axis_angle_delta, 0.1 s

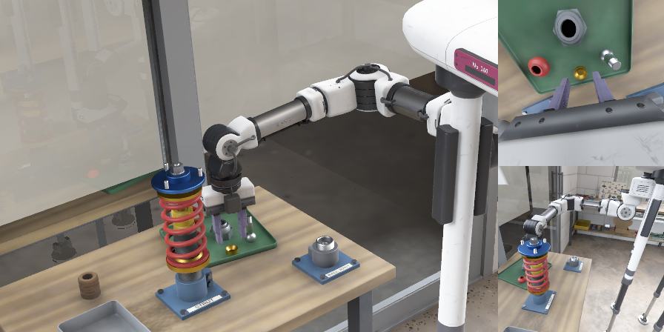R 571 426 51, 0 0 -100, 0 -100 0, 43. Base. Camera -935 875 991, 85 -28 -44, -35 -93 -7

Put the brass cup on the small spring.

position: 0.0 0.1 -0.4; rotation: 0.78 -0.62 0.10 0.4
base: 0.0 0.0 0.0
